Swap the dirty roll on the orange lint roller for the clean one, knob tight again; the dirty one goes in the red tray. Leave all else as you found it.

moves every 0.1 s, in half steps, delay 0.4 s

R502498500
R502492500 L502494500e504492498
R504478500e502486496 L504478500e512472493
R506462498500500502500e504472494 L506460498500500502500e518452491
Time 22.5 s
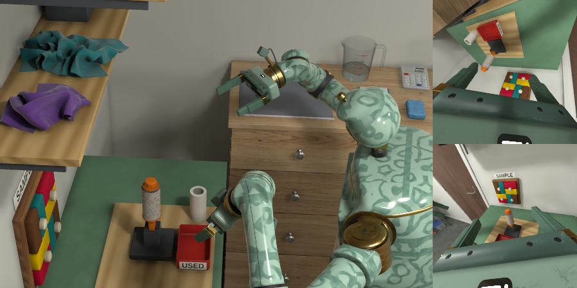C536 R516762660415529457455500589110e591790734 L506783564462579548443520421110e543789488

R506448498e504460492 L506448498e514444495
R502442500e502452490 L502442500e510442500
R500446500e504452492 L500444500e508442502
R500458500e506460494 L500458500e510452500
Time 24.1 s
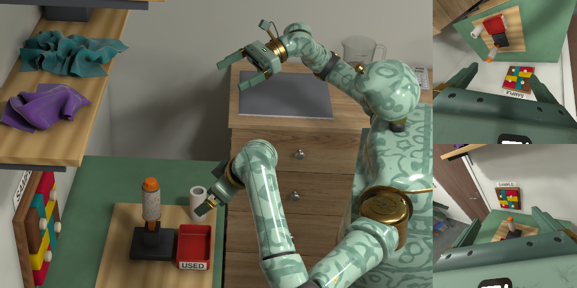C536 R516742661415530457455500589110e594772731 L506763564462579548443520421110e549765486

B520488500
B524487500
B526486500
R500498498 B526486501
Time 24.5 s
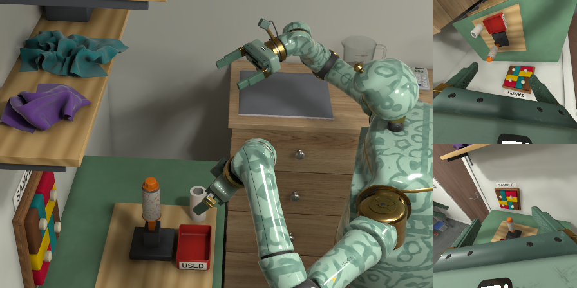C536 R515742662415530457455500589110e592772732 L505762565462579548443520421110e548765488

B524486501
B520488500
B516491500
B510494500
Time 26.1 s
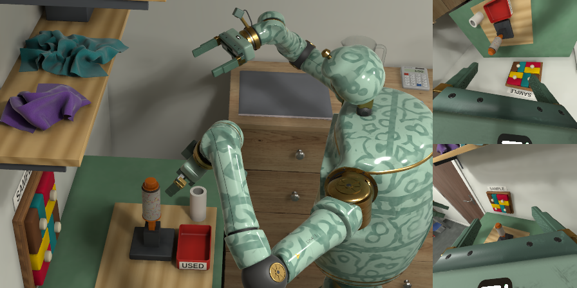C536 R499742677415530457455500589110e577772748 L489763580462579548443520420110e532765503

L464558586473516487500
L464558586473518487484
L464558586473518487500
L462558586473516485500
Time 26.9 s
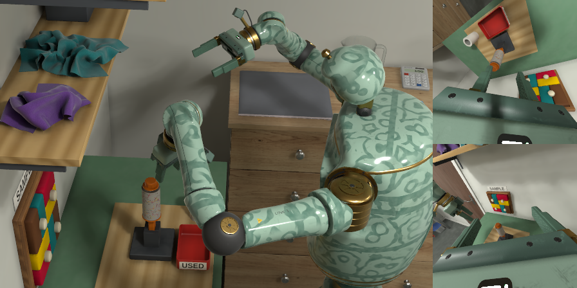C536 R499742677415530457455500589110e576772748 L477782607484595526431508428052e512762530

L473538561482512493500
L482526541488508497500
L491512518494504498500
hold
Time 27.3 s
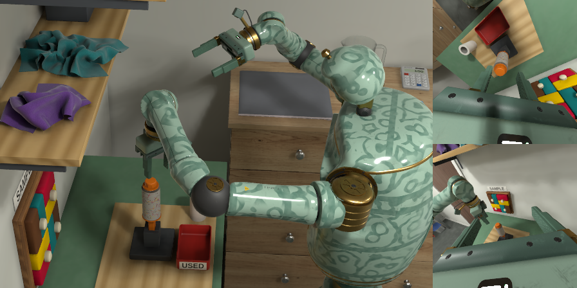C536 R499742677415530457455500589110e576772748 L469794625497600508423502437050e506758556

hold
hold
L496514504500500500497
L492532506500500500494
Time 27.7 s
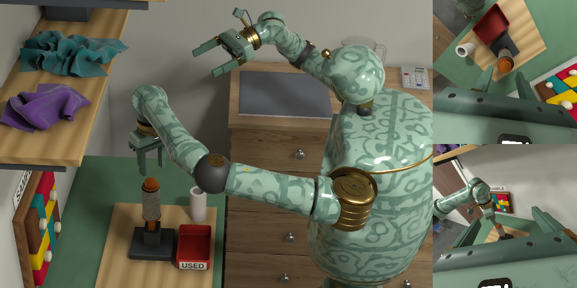C536 R499742677415530457455500589110e576772748 L466799632500600500420500440049e507756574

L492546506
L494548502
L498538500
L500522500
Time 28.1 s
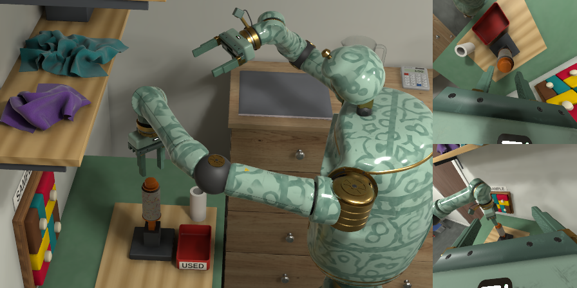C536 R499742677415530457455500589110e577772748 L465801633500600500420500440043e507757574

L500510500
hold
hold
L502500500500500500460
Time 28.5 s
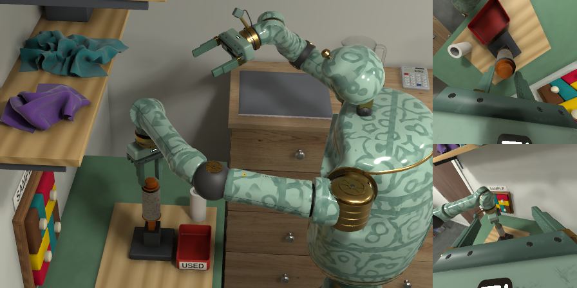C536 R499742677415530457455500589110e577772748 L464810633500600500420500440043e506762576

L502500500500500500460
L502498500500500500468
hold
hold
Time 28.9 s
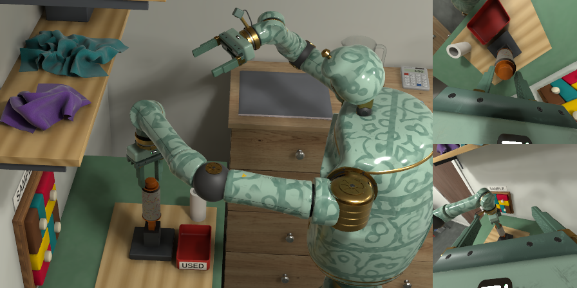C536 R499742677415530457455500589110e577772748 L464811633500600500420500440043e506763575

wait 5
L502496498500454500500
L502496500500406500500e502520500
L502498500500384502500
L504498500500382502500
L504498500500384502500e500504498
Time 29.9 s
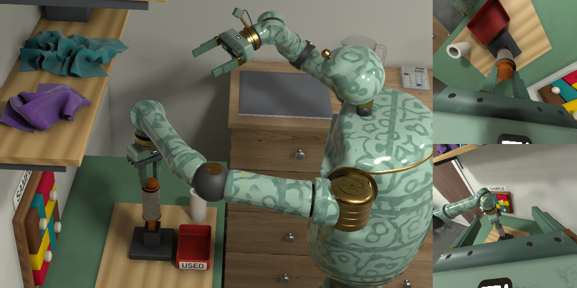C536 R499742677415530457455500589110e576772748 L464811633500600500420500440031e506763575

L502498500500384500500
L500498500502384500500e500498498
L502498502502384500500
L502498502500384502500e500500500
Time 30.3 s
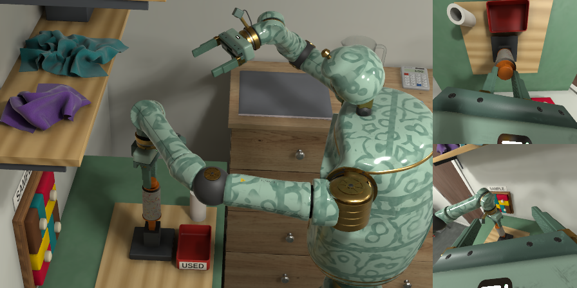C536 R499742677415530457455500589110e577772748 L464811633500600500481500402031e506766576

L500498502500384502500
L500498500500384502500e500498498
L500498500500384502500
L500498500500384502500e500502500
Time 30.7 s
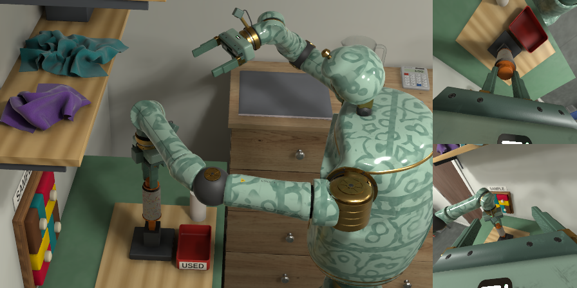C536 R499742677415530457455500589110e577772748 L464811633500600500560500420031e506767576

L500498502500384502500e500496500
L500498502500384502500
L500498500500392502510
L500498500500430500500
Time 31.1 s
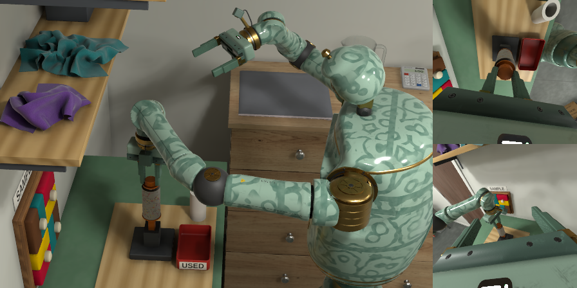C536 R499742677415530457455500589110e577772748 L464811633500600500600500490031e506767576

L502498500500480500500
L502498500500544500500
L500498498502590500500
L500500498502612500500
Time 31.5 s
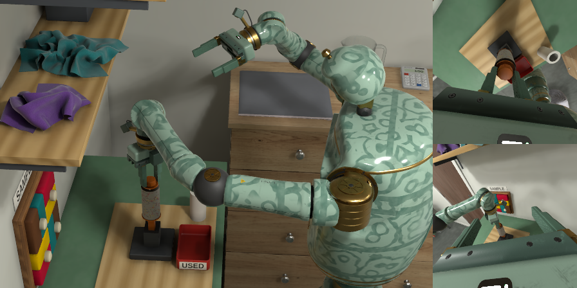C536 R499742677415530457455500589110e577772748 L464810633500600500575500566041e506767576

L502500498500616500500
L502498500500616500500
L502498500500616498500
L500498500500616498500
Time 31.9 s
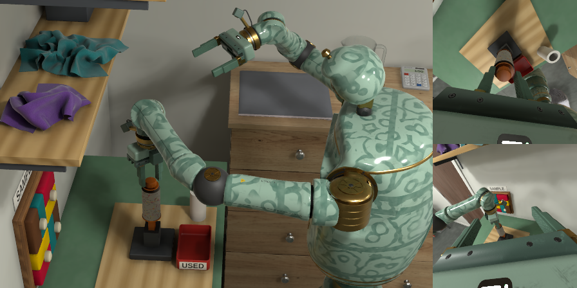C536 R499742677415530457455500589110e577772748 L464810633500600500587500549041e506766576

L500500500500616500500
L500500500500616500500
L502498498500614500500
L502498500500616498500
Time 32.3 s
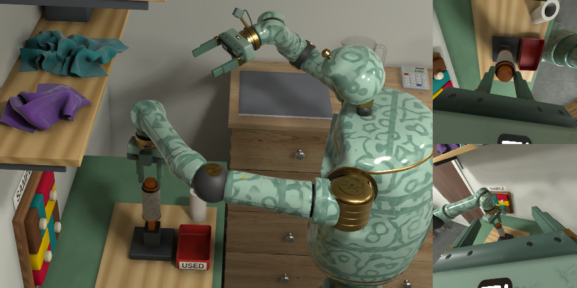C536 R499742677415530457455500589110e577772748 L464810633500600500595500469041e506763575

L500498500502616498500
L500500500502616498500
L500498498500616500500e500498498
L502498498500616500500
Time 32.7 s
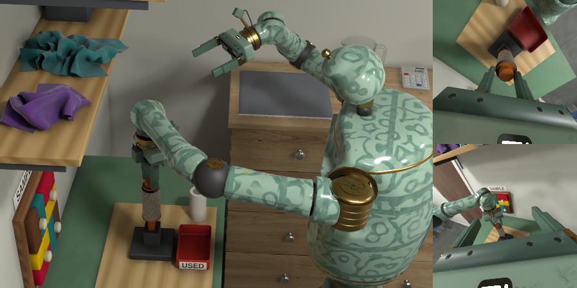C536 R499742677415530457455500589110e577772748 L464811633500600500541500409041e506760575

L502500500500616498500
L500498500502616498500
L502500500502616500500
L502498498500614500500
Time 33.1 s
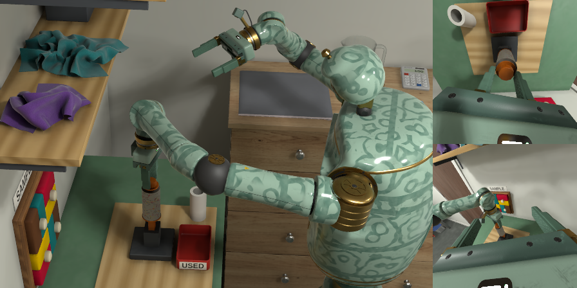C536 R499742677415530457455500589110e577772748 L464810633500600500459500409041e507758575

L500498498500616500500
L500498500500616498500
L500500500500616498500
L502498500500616498500
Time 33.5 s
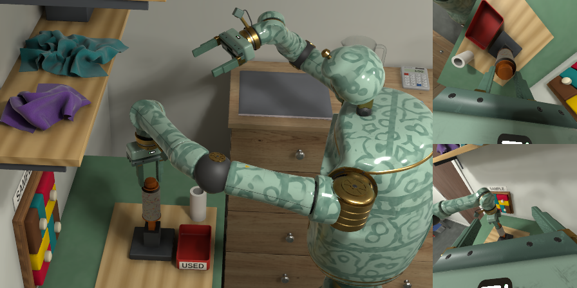C536 R499742677415530457455500589110e576772748 L464811633500600500405500469041e507756575

L502498500502616498500
L502500500502616500500
L500500498500608500460
L502498498500568500500
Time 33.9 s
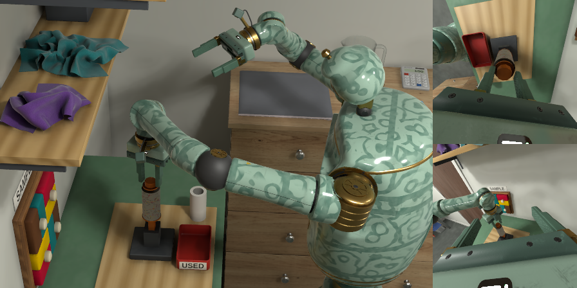C536 R499742677415530457455500589110e576772748 L464811633500600500413500549041e507754576

L500498500500518500500
L500498500500456500500
L502498500500410500500
L502498500500388500500
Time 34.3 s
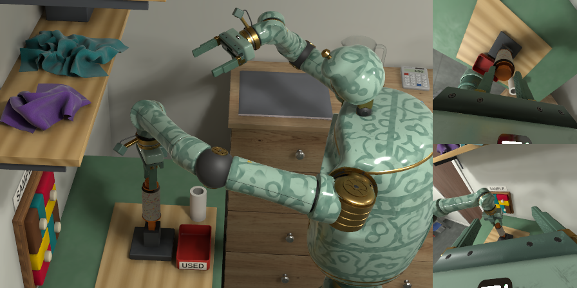C536 R499742677415530457455500589110e576772748 L464811633500600500476500597031e507752575

L502498500500384500500e498512498
L502498500500384502500
L502498500500384502500
L500498500500384502500
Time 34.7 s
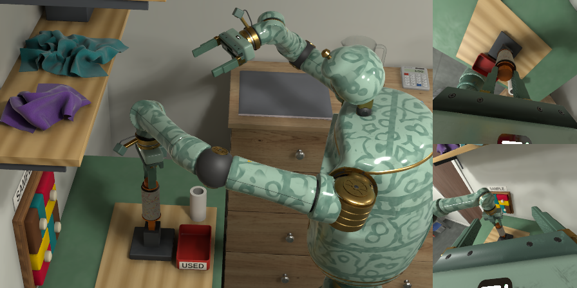C536 R499742677415530457455500589110e576772748 L464811633500600500457500590031e507753575

L500498500500384500500
L500498500500384500500
L502498500500384502500
L502498500500384502500
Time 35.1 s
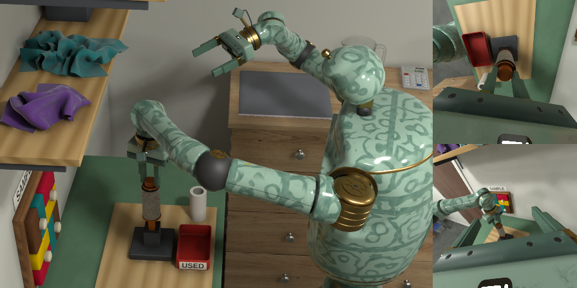C536 R499742677415530457455500589110e577772748 L464811633500600500404500529031e507754575

L500498500500384502500e498514498
L500498500500384500500
L500498500500386500500
L502498500500384502500
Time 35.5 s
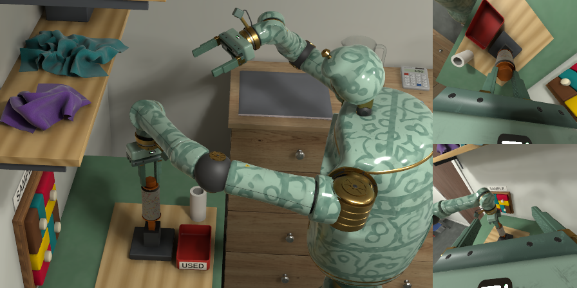C536 R499742677415530457455500589110e577772748 L464811633500600500415500448031e507756575

L502498500500384502500
L502498500500384502500
L500498500500384500500
L500498500500384500500
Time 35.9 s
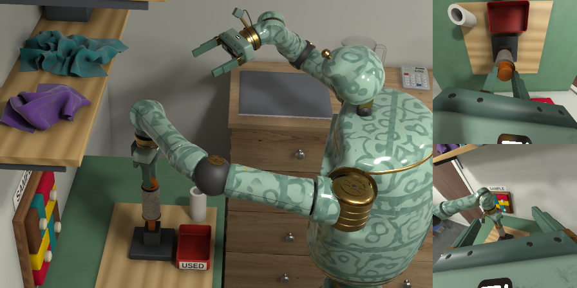C536 R499742677415530457455500589110e576772748 L464810633500600500481500402031e507758575

L502498500500384502500e498518500
L502498500500384502500
L500498500500384502500
L500498500500384500500
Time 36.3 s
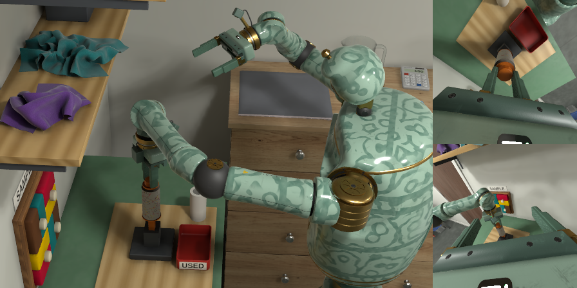C536 R499742677415530457455500589110e576772748 L464810633500600500560500420031e506760575

L502498502500384502500
L502498500500384502500
L500498500500390502500
L500498500500430500500
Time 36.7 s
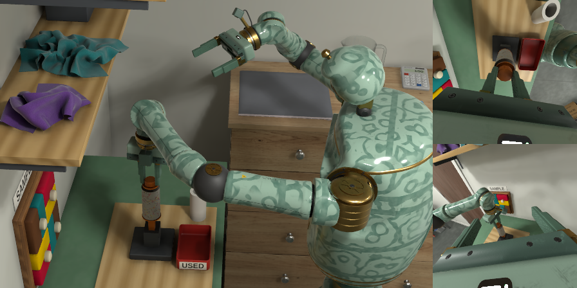C536 R499742677415530457455500589110e576772748 L464810633500600500600500490031e506763575

L500498500500472500500
hold
L502498500
L502498500500500500511
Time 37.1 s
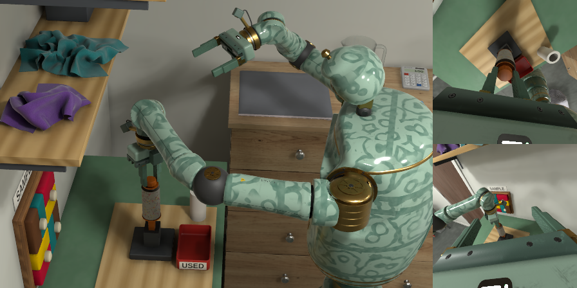C536 R499742677415530457455500589110e576772748 L464810633500600500575500566031e506766576

L502498500500502500500
L502498500502510500500
L500498500502546500500
L500500498500586500500
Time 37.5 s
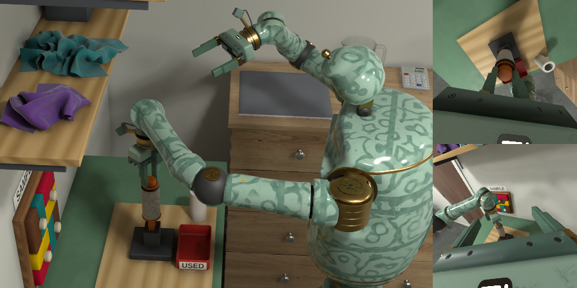C536 R499742677415530457455500589110e576772748 L464810633500600500566500575031e506766576

L502498498500608500500
L502498500500612500500
L500498500500612500500
L500500500500610500500e500494500
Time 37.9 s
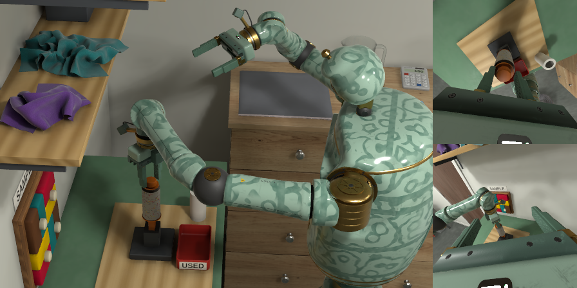C536 R499742677415530457455500589110e576772748 L464810633500600500576500565042e506766576

L502500498500610498500
L502498498500612498500
L500498500500612500500
L502500500500610500500
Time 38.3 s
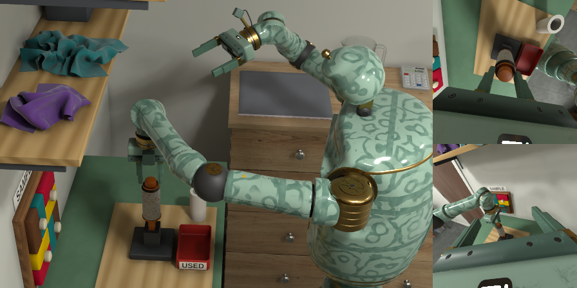C536 R499742677415530457455500589110e576772748 L464810633500600500600500492042e506763575

L502500500500612500500
L500498498500612498500
L500498498500612498500
L500498500502610500500
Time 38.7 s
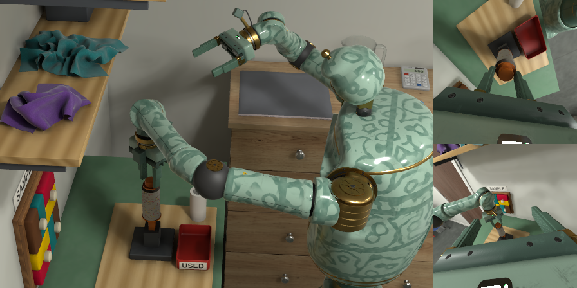C536 R499742677415530457455500589110e576772748 L464810633500600500564500423042e506761575

L500498500502610500500
L502500500500612498500
L502498500500612498500
L502498500500610500500
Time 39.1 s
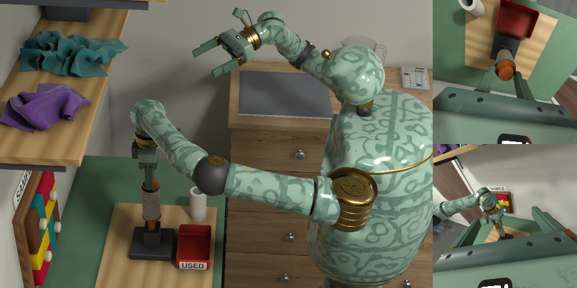C536 R499742677415530457455500589110e576772748 L464810633500600500489500401042e507758575

L500498498500610500500
L500500498500612498500e502498500
L500498500502612498500
L502500500502612498500
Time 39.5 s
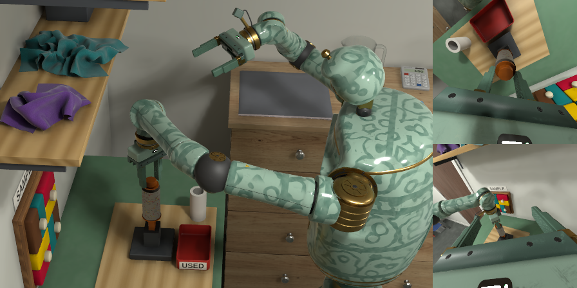C536 R499742677415530457455500589110e576772748 L464810633500600500421500439042e507756575

L502498500500612500500
L502498500500610500500
L502498500500612498500
L500500498500612498500
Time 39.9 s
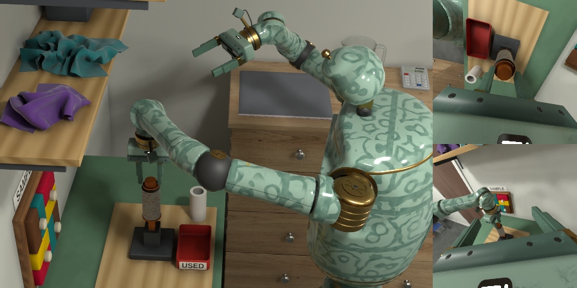C536 R499742677415530457455500589110e576772748 L464810633500600500401500514042e507754575

L500500498500610500500
L502498500500604500460
L502498500500566500500
L500500500500518498500
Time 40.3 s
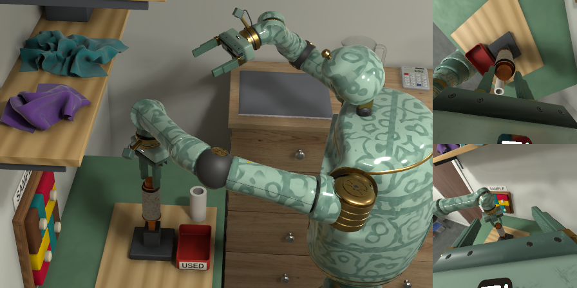C536 R499742677415530457455500589110e576772748 L464810633500600500441500581042e507753576

L500500500500458500500
L502500500500414500500
L502500500500392500500
L500500500500388500500e498514498
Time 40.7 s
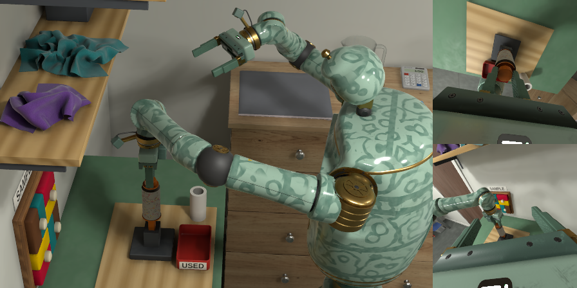C536 R499742677415530457455500589110e576772748 L464810633499600500505500600031e508751576

L502500500500388502500
L502500500500388502500
L500500500500388502500
L500500500500388502500
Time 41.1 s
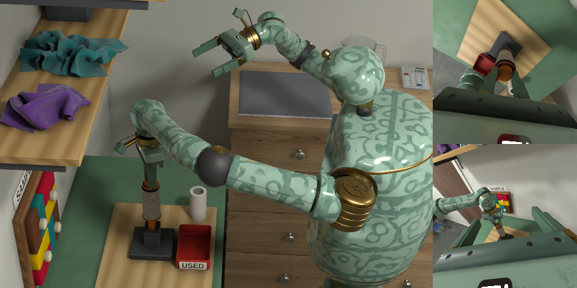C536 R499742677415530457455500589110e576772748 L464810633500600500457500590031e508752576

L500500500500388502500
L500500500500388502500
L500500500500388502500
L500500500500390502500
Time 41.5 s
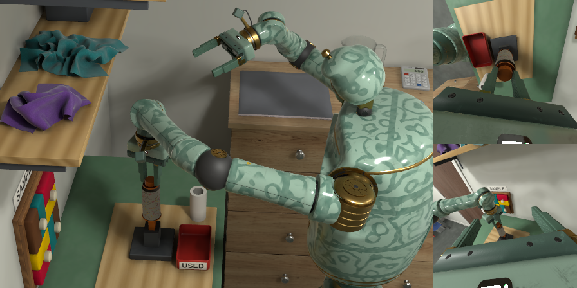C536 R499742677415530457455500589110e576772748 L464810633500600500405500532031e507754575

L500500500500390502500
L500500500500388502500
L500500500500388502500e496518500
L500500500500388502500
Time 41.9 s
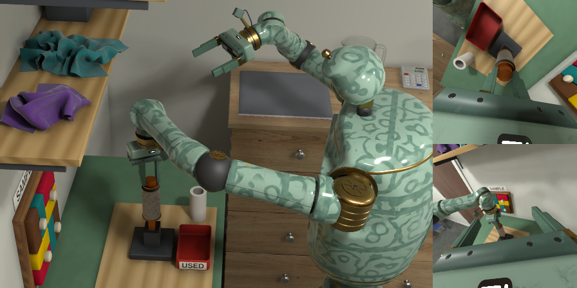C536 R499742677415530457455500589110e576772748 L464810633500600500411500454031e507755575

L500500500500388502500
L500500500500390500500
L500498500500388500500
L500498500498388500500
